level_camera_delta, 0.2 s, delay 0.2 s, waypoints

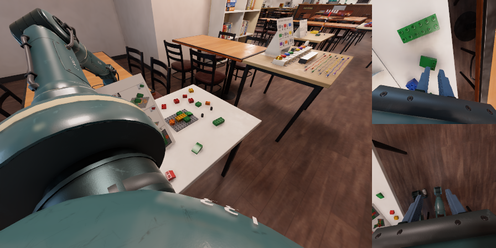R 413 163 76, 0 100 0, 67 -1 -74, 54. L -360 439 585, 0 100 0, -26 0 97, 20. Base. Head 50 44. Camera 504, 0 69 72, 100 0 0

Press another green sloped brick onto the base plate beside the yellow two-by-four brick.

R500500500501500499500 L500501500500501501500 B500500500 E499500
